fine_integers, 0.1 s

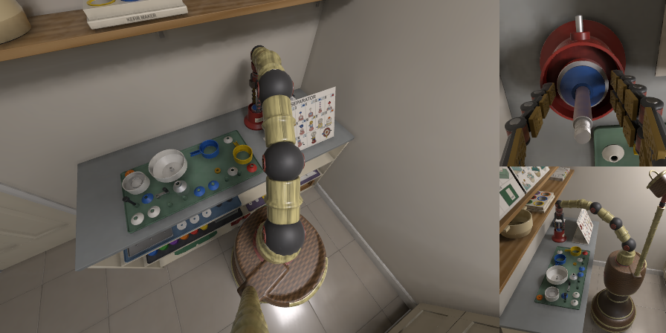R 660 -467 145, 0 0 -100, -97 25 0, 70. Base. Camera 31 140 821, 40 -35 -85, -66 -75 0
65967,-46683,14481,-19222,24844,-17,6971,0,0,0

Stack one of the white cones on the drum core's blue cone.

65966,-46684,16054,-19222,24845,-17,6967,-1,-3,0
